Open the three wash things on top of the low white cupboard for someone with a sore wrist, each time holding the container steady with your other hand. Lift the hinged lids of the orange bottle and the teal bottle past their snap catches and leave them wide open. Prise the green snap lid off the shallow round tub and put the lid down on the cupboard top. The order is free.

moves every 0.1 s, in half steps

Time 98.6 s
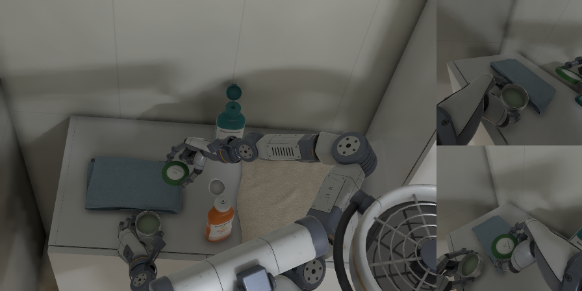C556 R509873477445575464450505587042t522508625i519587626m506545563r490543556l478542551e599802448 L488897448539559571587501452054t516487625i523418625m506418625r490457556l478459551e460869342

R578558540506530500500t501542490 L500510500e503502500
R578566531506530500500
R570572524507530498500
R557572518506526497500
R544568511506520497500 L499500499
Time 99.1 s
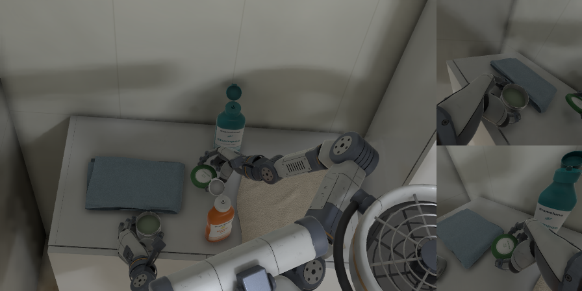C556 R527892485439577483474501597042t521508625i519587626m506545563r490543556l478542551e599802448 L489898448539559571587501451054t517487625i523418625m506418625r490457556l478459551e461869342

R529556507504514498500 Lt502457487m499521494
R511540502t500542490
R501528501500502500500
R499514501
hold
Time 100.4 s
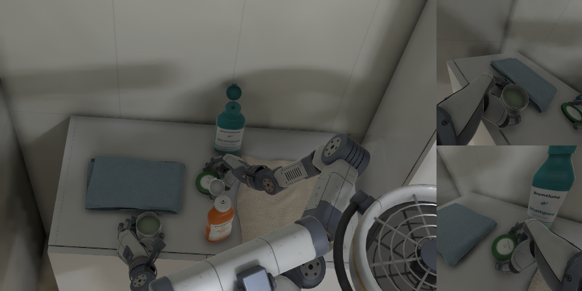C556 R529900486438577487479500598047t519505625i519590626m506545563r490543556l478542551e596808451 L489898448539559571587501451060t516491625i523415625m506416625r490457556l478459551e461869341

Rt497489499i498512499m500500506r500500504l501498505 Lt500514499i500488500m500487500r500502506l501503503
Rt497493500i497505500m500500506r500499504l500499503 Lt500508499i500494500m501493500r500501504l500502505
Rt497500500i497499500m500500506l501498503 Lt500501500i500501500m501500500r500503504l500501503
R500488500m500499505r500497504l501498503 L495494490t500499500i500501500m500501500r500502504l500500502
R500468500t498503500i499498500m500499504r500498504 L485482475l501500502
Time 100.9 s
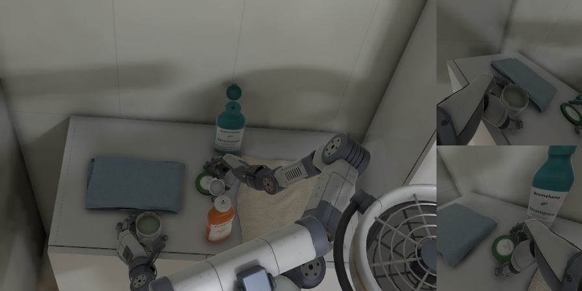C556 R529899486438578487479500598059t516496624i516597626m506544572r490541561l479539556e596807451 L488898447539559571587501451079t516501624i524407626m506406625r490460563l478461556e460869341

R494444503t499500500i499500500m500500503r500500503l500500502 L476470458i500498500m500499500
R486428503r500500502l500500501 L468460449m500499500r500500502l500500502
R480414506t500498500i500502500r500500502l500500501 L463452443t499502500i500497500m500497500r500499501l500500502e456466448
R479406505501502499500i500501500l500500501 L460446443i500498500r500499501e454458446
R476402505t500498500i500502500 L469448452t500503500i500497500m500497500l500500502e464462453
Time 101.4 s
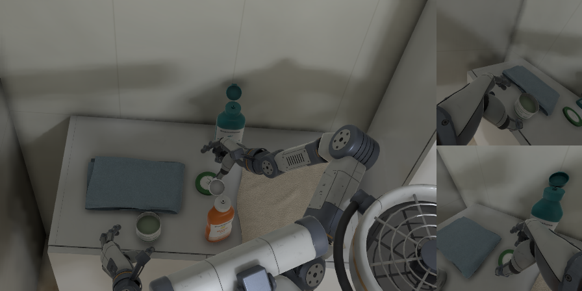C556 R525879486438578487479500598060t515496624i515598625m506544574r490540566l479538559e595791446 L479886434539559571588501452084t515503624i524403626m506404625r490460566l479461559e450862328

R473402505t500499500i500501500l500501501 L482456467500502500500e475468468
R473404505t500499500i500501500 L494470480
R475410504 L498486493500502500500
R480432504
R490466502 L500500500
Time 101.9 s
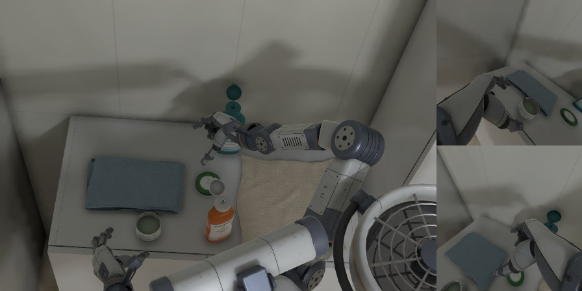C556 R519857487439578487479500598063t515494624i515600625m506544574r490540566l479539560e593775438 L477879429540559571587501450087t515504624i524402626m506402625r490460566l478461560e446857323

R499494501e490492496
Re483490498
R499500501500502500500
R499492501t500499500i500501500e487488496
R494478500e501490490
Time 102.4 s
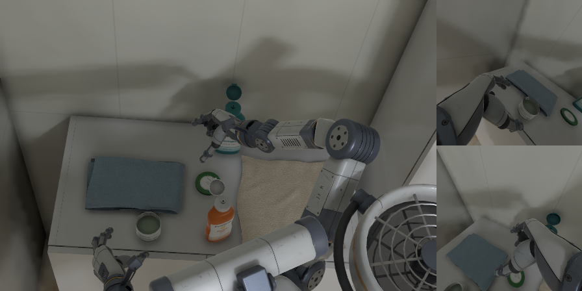C556 R518854488439578487480500598063t515494624i515600625m506544574r490540566l479539560e589772436 L477879429540559570587501450087t515504624i524402626m506402625r490460566l478461560e446857323

R493470502e511494488
R494480500e508498494
R497494500e504500498
Re500502500
hold
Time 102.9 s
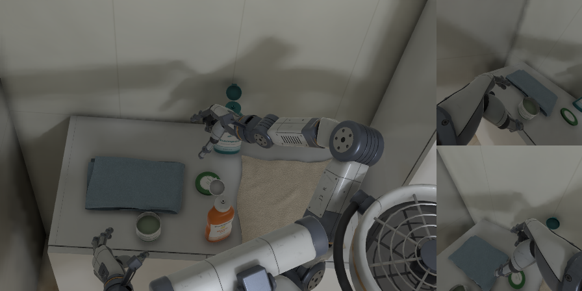C556 R517850488439578487479500598064t515493624i515601625m506544574r490540566l479539560e591771435 L477880429540559570587500450087t515504624i524402626m506402625r490460566l478461560e446857323

hold
hold
hold
hold
hold
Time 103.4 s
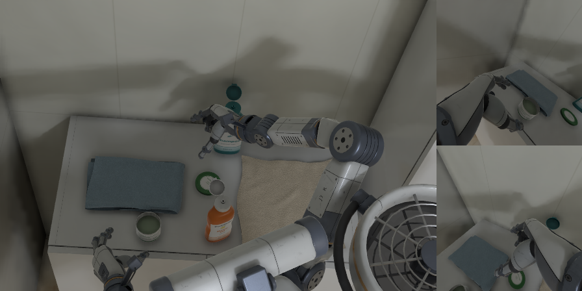C556 R517850488439578487479500598064t515493624i515601625m506544574r490540566l479539560e591771435 L477879429540559570587501450087t515504624i524402626m506402625r490460566l478461560e446857323

hold
hold
hold
